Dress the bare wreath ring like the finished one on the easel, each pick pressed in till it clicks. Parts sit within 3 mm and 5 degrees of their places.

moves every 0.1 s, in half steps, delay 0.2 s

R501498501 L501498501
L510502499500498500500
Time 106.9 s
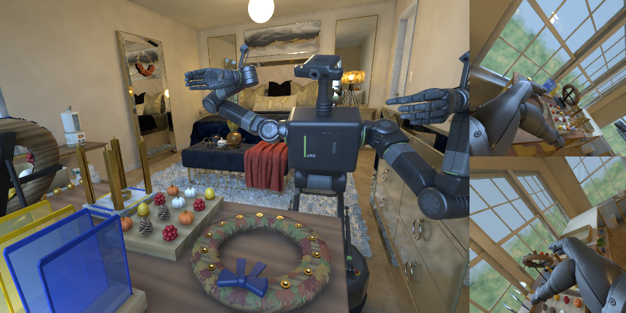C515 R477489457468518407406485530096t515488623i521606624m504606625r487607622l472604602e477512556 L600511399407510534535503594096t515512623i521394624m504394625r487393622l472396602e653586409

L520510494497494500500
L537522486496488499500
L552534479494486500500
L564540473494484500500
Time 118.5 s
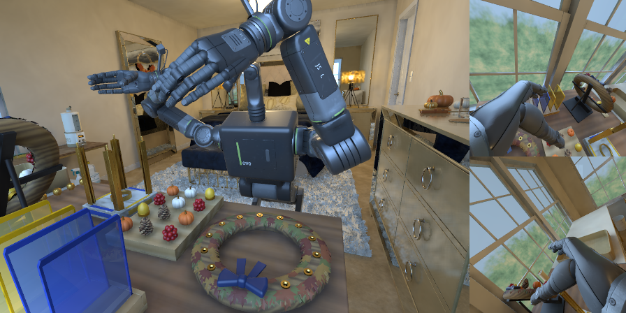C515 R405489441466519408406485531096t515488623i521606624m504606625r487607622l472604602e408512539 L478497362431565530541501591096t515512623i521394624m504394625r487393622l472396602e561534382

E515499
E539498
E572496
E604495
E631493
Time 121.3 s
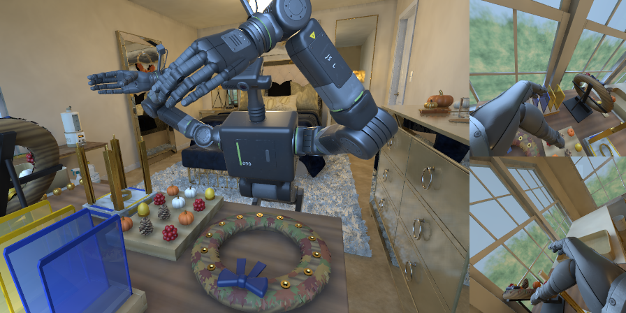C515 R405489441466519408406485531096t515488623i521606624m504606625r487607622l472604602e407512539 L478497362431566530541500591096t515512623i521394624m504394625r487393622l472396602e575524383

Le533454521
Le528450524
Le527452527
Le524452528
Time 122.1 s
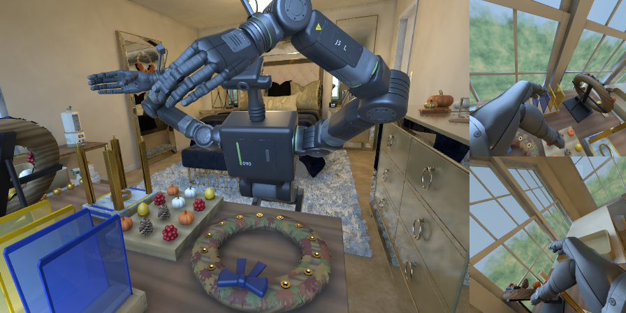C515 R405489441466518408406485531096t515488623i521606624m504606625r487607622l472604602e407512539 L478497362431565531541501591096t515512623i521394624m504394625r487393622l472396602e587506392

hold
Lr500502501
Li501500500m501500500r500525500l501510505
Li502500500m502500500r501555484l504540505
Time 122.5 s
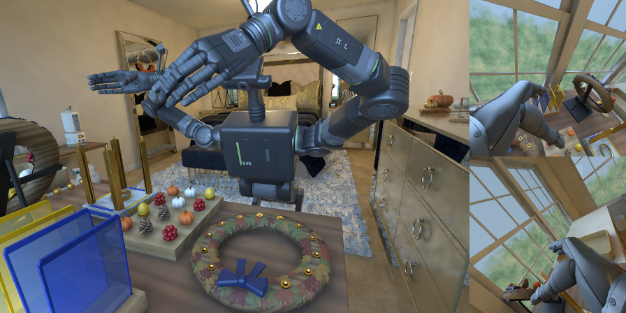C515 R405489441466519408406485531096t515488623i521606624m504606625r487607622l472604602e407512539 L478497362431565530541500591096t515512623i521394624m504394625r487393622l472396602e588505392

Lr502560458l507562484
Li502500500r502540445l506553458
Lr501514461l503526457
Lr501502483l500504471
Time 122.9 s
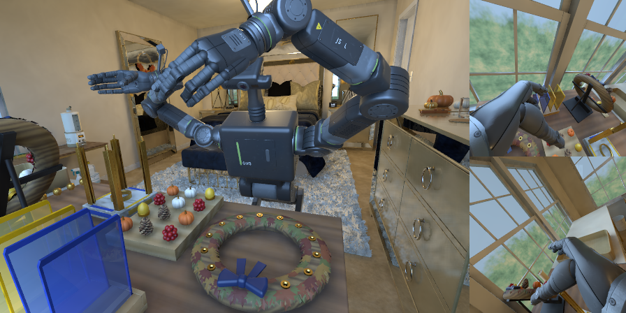C515 R405489441466519408406485531096t515488623i521606624m504606625r487607622l472604602e407512539 L478497362431565530541501591096t515512623i523394624m506394625r489454595l477448600e588505392

Lr501500496l500500492
L504500503t500497501i500506501m500503500l501500495
L500512509499500498500t500491501i500512501m500509500r500500499
L497530515498498496500t500489501i500514501m500512500
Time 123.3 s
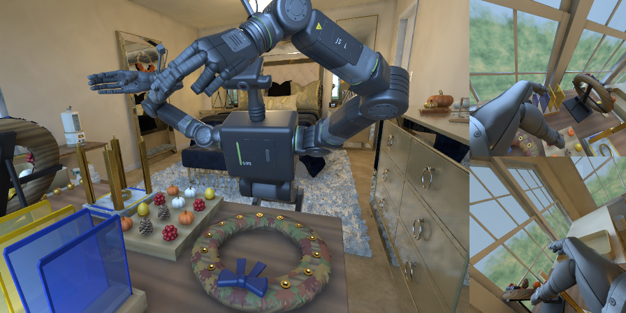C515 R405489441466519408406485531096t515488623i521606624m504606625r487607622l472604602e407512539 L478497362431565530541501591096t515512623i524395624m506394625r490460567l478461562e588505392

L491552527497498495500t500489500i500512500m500512500
L489572535497498495500t500489500i500510500m500512500e518506500
L484590544499498494500t500493500i500504500m500510500
L483602549498496492500t500493500i500503500m500505500
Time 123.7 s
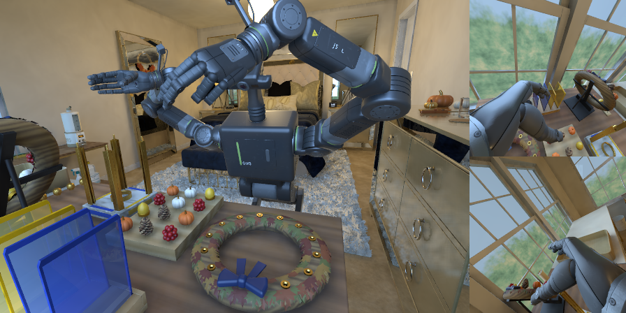C515 R405489441466519408406485531096t515488623i521606624m504606625r487607622l472604602e407512539 L477504365432568529540501592076t515500624i524411626m506407625r490460566l479461560e590506392

L482606552498496492500t500498500m501500500
L482606552496498493500t500487500i500507500m500504500r500500498l500499498e495506496
L481608550496498493500t500498500i500501500m500502500r500499500l500500499e489502497
L483608549496498493500t500489500i500505500m500506500r500500499l500500499
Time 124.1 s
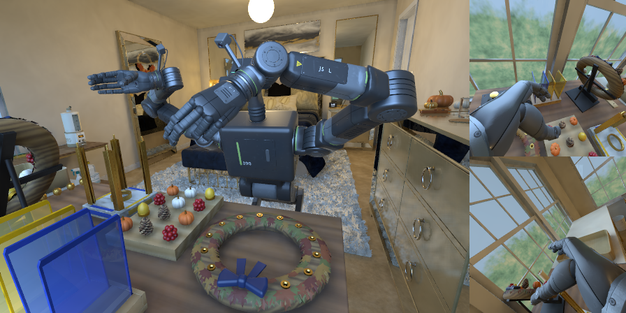C515 R405489441466519408406485531096t515488623i521606624m504606625r487607622l472604602e407512539 L473524374435571526538500593064t515493624i524415626m506413625r490460566l479461560e591508392

L484610547498498492500t500504500i500497500m500499500r500500501l500500501
L485606541499498494500m500499500
L488600533499498494500e465522484
L491586527498498496500e474524484
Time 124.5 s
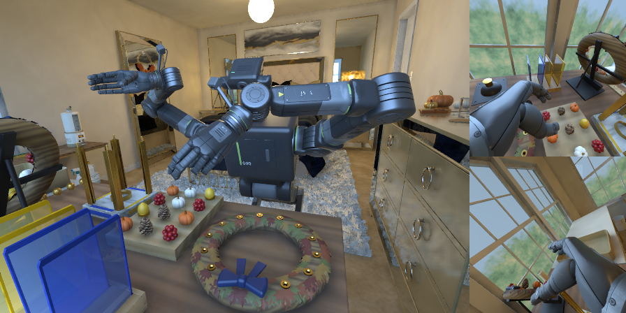C515 R405489441466519408406485531096t515488623i521606624m504606625r487607622l472604602e407512539 L470543382438574524537500593052t515485624i524419626m506418625r490460565l479461559e589509390

L497562515e480522488
L500542509e486518491
L504520503e495510496
L503506501e496506497
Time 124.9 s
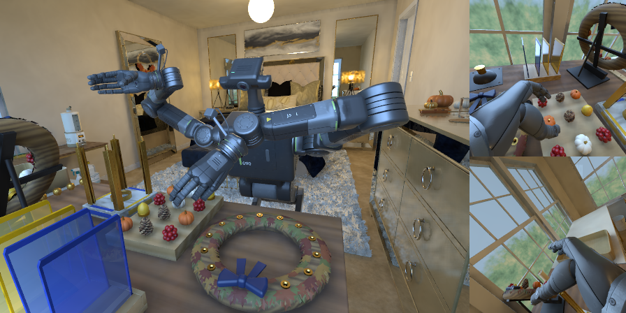C515 R405489441466519408406485531096t515488623i521606624m504606625r487607622l472604602e407512539 L468560387440576523536500593060t515490624i524416626m506416625r490460566l479461560e583513387

hold
hold
hold
hold
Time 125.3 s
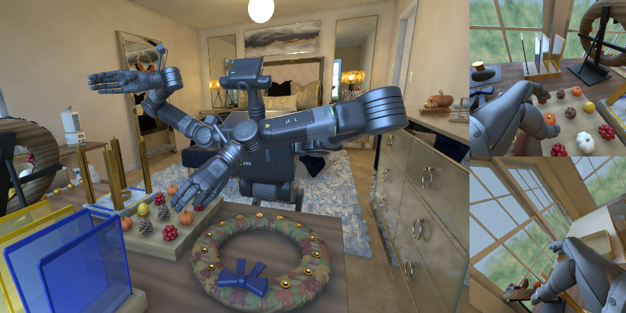C515 R405489441466518408406485531096t515488623i521606624m504606625r487607622l472604602e408512539 L468563387439576523536500593060t515490624i524416626m506416625r490460566l479461560e583514387

hold
L503498501
L503498501
hold
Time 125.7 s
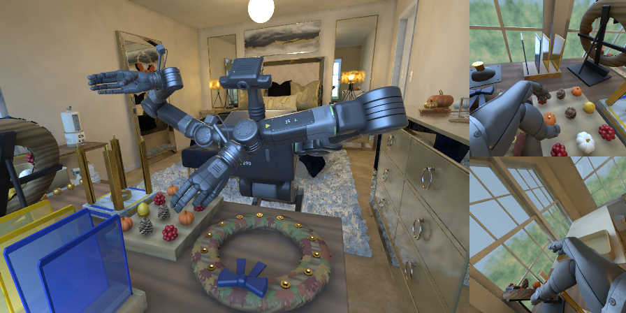C515 R405489441466519408406485531096t515488623i521606624m504606625r487607622l472604602e407512539 L468563387440576523536500593060t515490624i524416626m506416625r490460566l479461560e583515387

hold
L502516499t500496500i500503500m500503500
L500532500t500495500i500504500m500505500
L501544502t500495500i500504500m500505500
L501538502t500496500i500505500m500505500
L503532501t500496500i500505500m500505500
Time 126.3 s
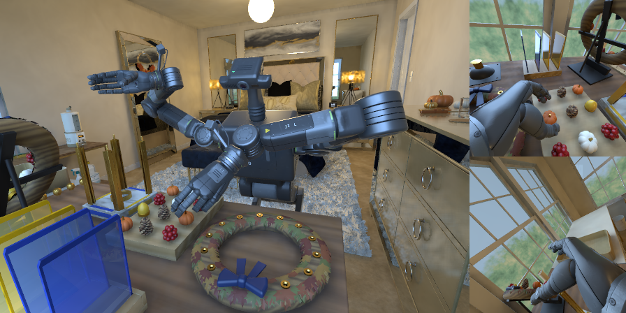C515 R405489441466519408406485531096t515488623i521606624m504606625r487607622l472604602e407512539 L467567387440576523536500593053t515487624i524419626m506419625r490460566l479461560e582517386

L503526501t500496500i500505500m500505500e495510496
L503520501t500496500i500506500m500505500e495504498
L501512502t500496500i500506500m500505500e496506497
L501504502t500496500i500506500m500505500
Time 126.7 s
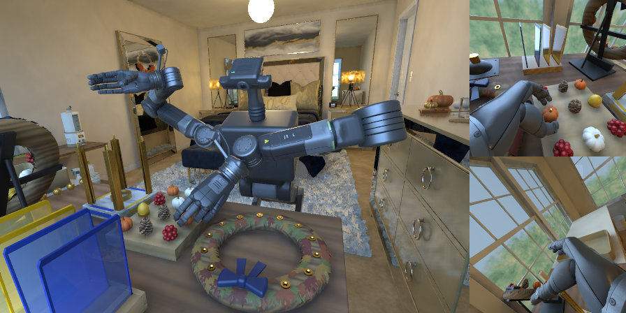C515 R405489441466519408406485531096t515488623i521606624m504606625r487607622l472604602e407512539 L467574387440576523536500593042t515482625i524425626m506426625r490460566l479461560e581521384

Lt500496500i500506500m500505500
Lt499496500i500506500m500505500
L503498501t499498499i500502499m500501499
Lt500493499i499503499m500502499r500500499l500500499
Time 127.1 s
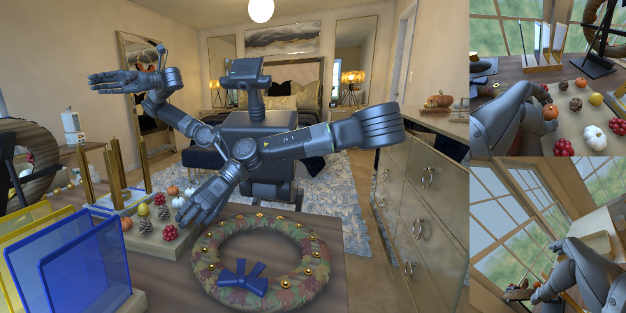C515 R405489441466518408406485531096t515488623i521606624m504606625r487607622l472604602e407512539 L467575387440576523536500593034t516479625i524431626m506430626r490460566l479461560e581522384

Lt501489497i499504498m500504498r500500497l501500497
Lt501488498i499505499
L503490501t501488498i499506499m500506499r500500497
L503478501t500490498r500500497l501500497
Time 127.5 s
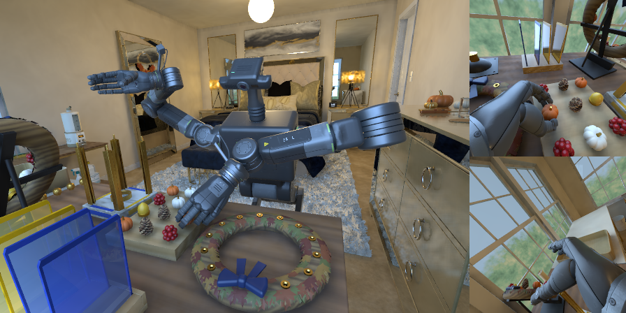C515 R405489441466519408406485531096t515488623i521606624m504606625r487607622l472604602e407512539 L467575387440576523536500593031t516477624i524432625m506431625r490460564l479461557e581522384

L503458501m500506498
L503438501r500500497
L513424491500496500500r500500497l500500498e519454519
L529420474500490500500e532452524
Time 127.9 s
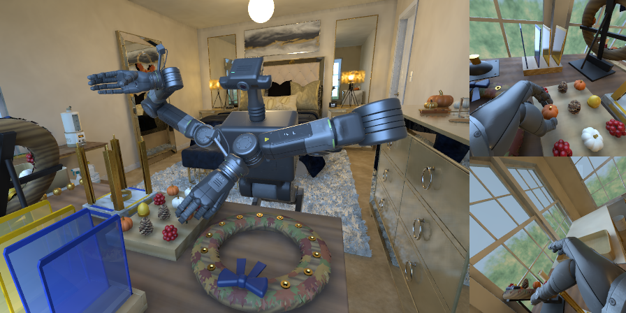C515 R405489441466519408406485531096t515488623i521606624m504606625r487607622l472604602e407512539 L467570387440576523536500593029t515476624i523433625m506432625r490460561l479461555e582520385

L549436455500484500500
L566464439500482500500t501490499i500506499m500505499r500499498l500499498
L569494437500482500500
L558522447500482500500e544518502
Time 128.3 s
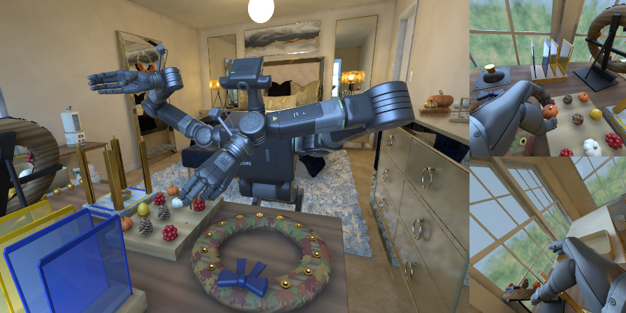C515 R405489441466518408406485531096t515488623i521606624m504606625r487607622l472604602e407512539 L475557379438576518527500596027t515475624i523433625m506433625r491460558l479460553e591512389

L539534466500486500500t501490498m499505499r499499499l500499499
L520536483
L508524494
L504512500t500489497i499507498m500507498r500498499l500499500
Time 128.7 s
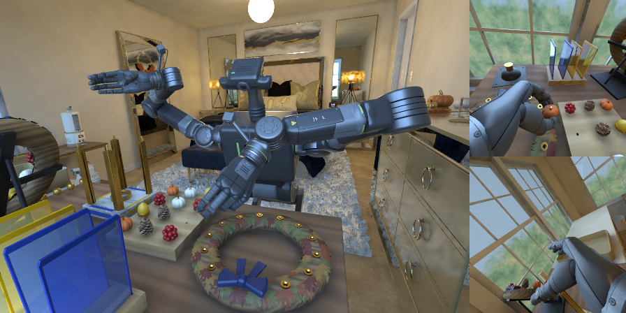C515 R405489441466519408406485531096t515488623i521606624m504606625r487607622l472604602e407512539 L483561372436576512519500598026t516475624i524434625m506433625r490459557l479459551e597515389

hold
hold
hold
Lt501486496i499507498m500508497
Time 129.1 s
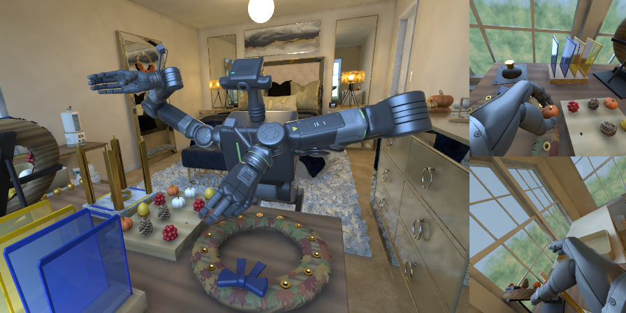C515 R405489441466518408406485531096t515488623i521606624m504606625r487607622l472604602e407512539 L484564371436576512518500598025t515474624i524435625m506434625r490457556l478458551e597517388

L500502500t502477493i499512497m500512495r500500501
L500508500t503473491i498514496m499514494
L500512500t502476492i498513496m499513495r499500500
L501510502t501482495i498509497m499510496
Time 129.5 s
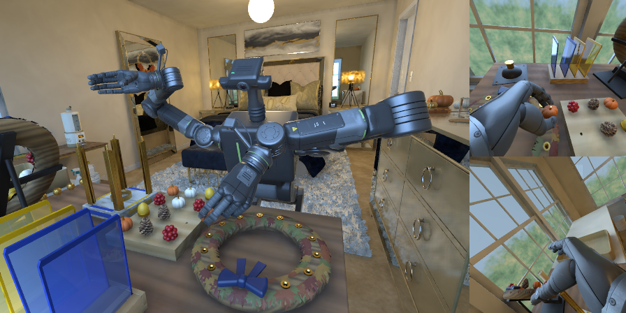C515 R405489441466518408406485531096t515488623i521606624m504606625r487607622l472604602e407512539 L483564371437576512518500598022t516473624i524436625m506435625r490457556l478458551e597517388

L501510502t501483495
L503510501
L503512501
L503510501
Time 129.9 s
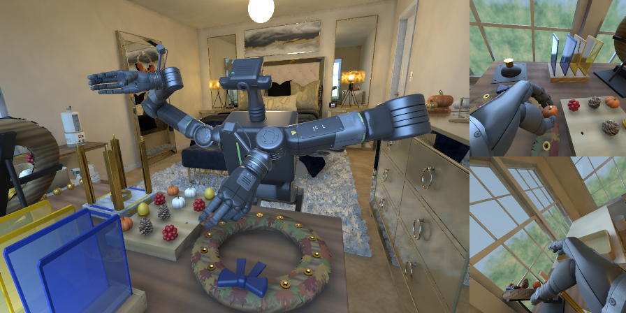C515 R405489441466519408406485531096t515488623i521606624m504606625r487607622l472604602e407512539 L483567371436576512518500598021t515472624i523437625m506436625r489457556l478458551e597519388

L503510501
L503510501
L503512501e495500498
L503512501e496500500
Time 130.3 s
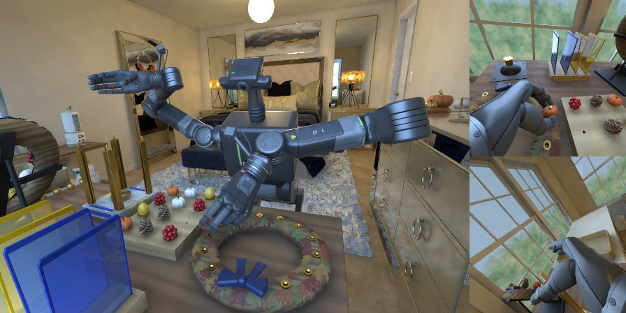C515 R405489441466519408406485531096t515488623i521606624m504606625r487607622l472604602e407512539 L483569371437576512518500598020t515472624i523437625m506436625r489457556l478458551e597520387

L501510502e495502498
L503510501
L503512501
L503510501
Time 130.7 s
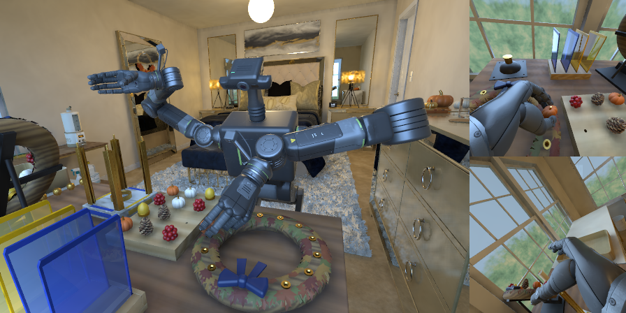C515 R405489441466519408406485531096t515488623i521606624m504606625r487607622l472604602e407512539 L483572371437576512519500598020t515472624i523437625m506436625r489457556l478458551e596521387

L504510503
L503512501t501482495i499510497
L503516501t501479493i499511496m500511495
L501518502t501477492i499513496m500512495
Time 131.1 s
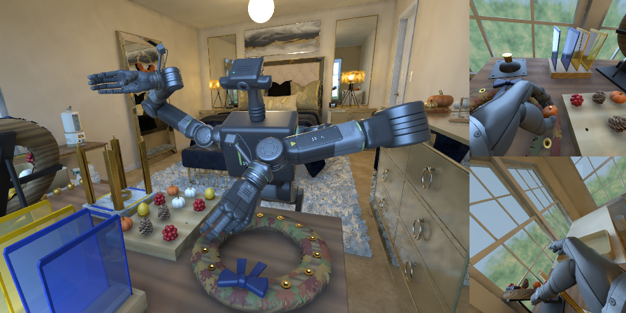C515 R405489441466518408406485531096t515488623i521606624m504606625r487607622l472604602e407512539 L483574371436576512518500598020t516472624i523437625m506436625r489457556l478458551e596522386

L501522502t502475491m500512495
L502498499500500500500
L502498499501500497500
L500498500
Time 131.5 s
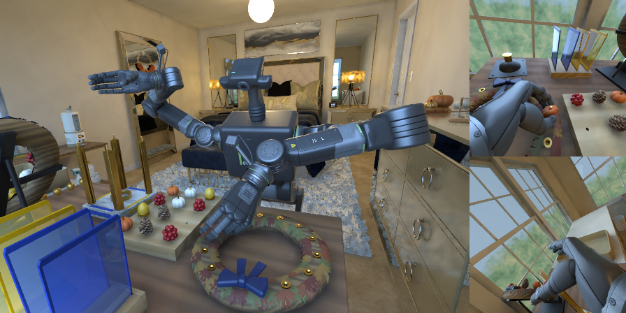C515 R405489441466518408406485531096t515488623i521606624m504606625r487607622l472604602e407512539 L483574371435576511519501598019t517471623i525437625m507437624r489457556l478458551e596524386

hold
hold
hold
Lt502479493i498510497m499510496
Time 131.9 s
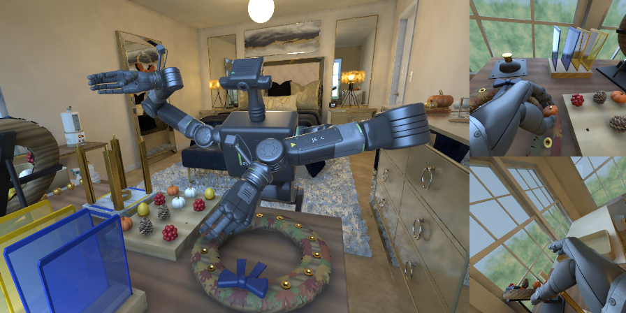C515 R405489441466519408406485531096t515488623i521606624m504606625r487607622l472604602e407512539 L483574371436576511518501598018t516471623i524438625m507437624r489457556l478458551e596523386

L501498502502500499500t501491498i499504499m500504499
L501496502t500501500i500499500m500499500
Lt500501500i500499500
L501496502t500501500i500498500m500499500
L503492501t500501500i500498500m500498500
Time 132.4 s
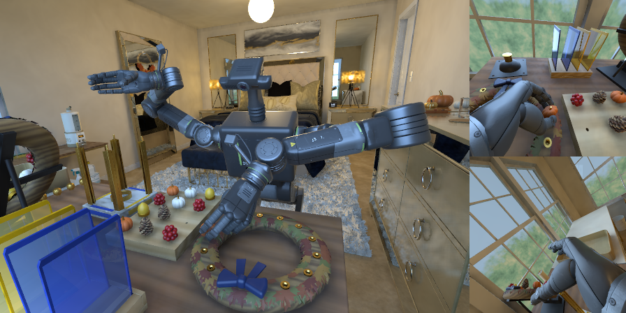C515 R405489441466518408406485531096t515488623i521606624m504606625r487607622l472604602e407512539 L483574371437576512518500598021t516472624i524437625m507436625r489457556l478458551e596523386

L503478501t500503500i500495500m500496500
L499462503t500509500i500488500m500489500r500502504l500500503
L488440511t500515500i500485500m500485500r500501504l501502505e490460512
L472430524500504500500t500511500i499489500m500489500r501503504l501503504
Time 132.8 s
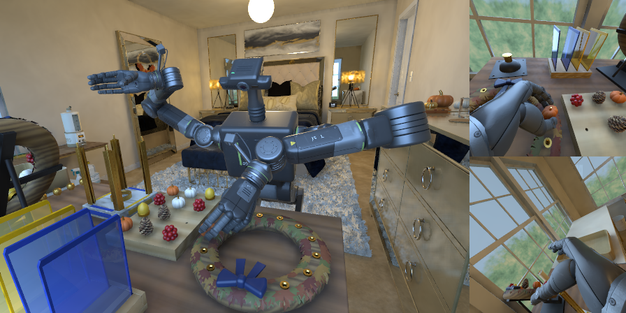C515 R405489441466519408406485531096t515488623i521606624m504606625r487607622l472604602e407512539 L483572371437577512518500598028t515476624i524434625m507432625r489457556l478458551e596522386

L443440543500510500500t500506500r501501505l501502504
L417464558500518500500r500501505l500500503e427474497
L401486569500524500500t500499500i500499500r500499503e407486494
L397496571498528501500r500500502l500500502e406490497
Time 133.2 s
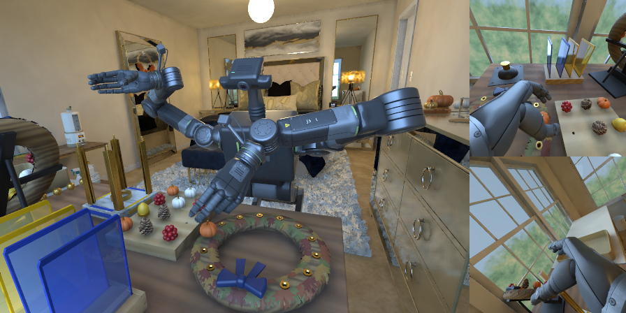C515 R405489441466518408406485531096t515488623i521606624m504606625r487607622l472604602e407512539 L478561375437576514521500598054t515488624i524420625m507419625r490460562l479461556e592515388

L409506567498528501500e411500498
L426514556501524502500r500500501e425510498
L449524537501516502500
L473526521
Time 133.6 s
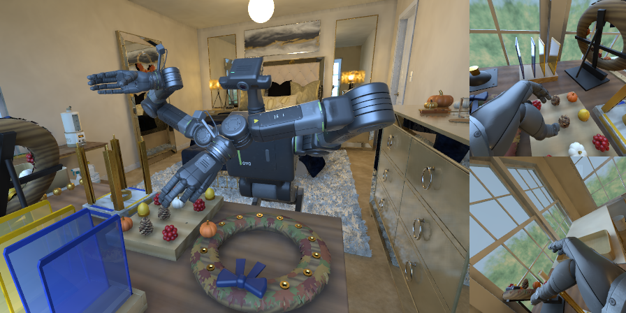C515 R405489441466518408406485531096t515488623i521606624m504606625r487607622l472604602e407512539 L459560388440577524537500593053t515487624i524419625m507419625r490460565l478461559e574512387

L491516509
L500506504
hold
hold
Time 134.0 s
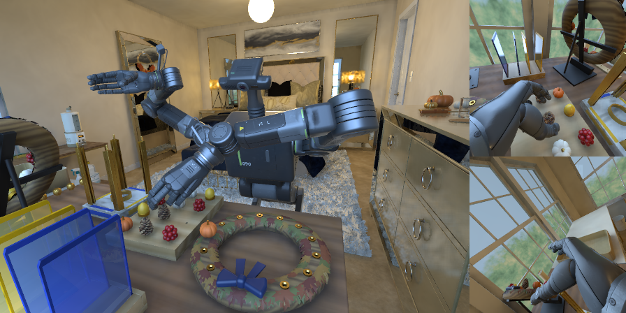C515 R405489441466519408406485531096t515488623i521606624m504606625r487607622l472604602e408512539 L451565394442576528544500590053t515487624i524419625m507419625r490460566l478461559e567516387

hold
L502518499t500495500i500505500m499505500
L501536497
L502544499i500505500m500505500
L502538499t499496500i500505500m500505500e490522494
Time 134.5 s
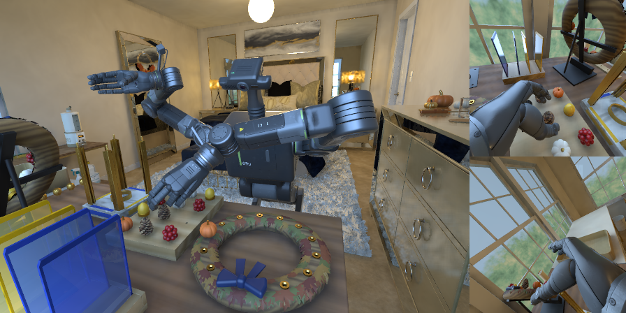C515 R405489441466518408406485531096t515488623i521606624m504606625r487607622l472604602e408512539 L451566394442576528544500590052t515486624i524420625m507419625r490460566l478461559e567516386

L503528501i500505500m500505500
L503518501t500497500i500505500m500505500
L503508501t500497500i500505500m500505500
Lt500496500i500505500m500505500
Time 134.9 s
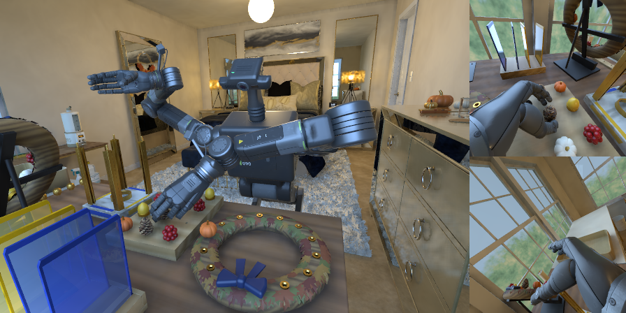C515 R405489441466518408406485531096t515488623i521606624m504606625r487607622l472604602e408512539 L451574393442576528544500590039t515481624i524427625m506427625r490460566l478461559e566521385

Lt500496500i500505500m500505500
Lt500496500i500505500m500505500
Lt500501500i500505500m500502500
L501498502t500498500i500501500
